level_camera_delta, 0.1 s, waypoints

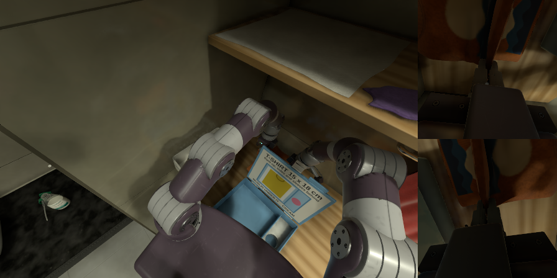R 363 733 369, -18 98 12, 76 6 65, 7. L 274 731 480, 1 100 -8, -75 -5 -66, 7. Base. Head 35 52. Camera 1698, 0 79 61, 100 0 0

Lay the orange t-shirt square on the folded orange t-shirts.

R482520480497500505498 L480520483497500504498 B500500500 E498499
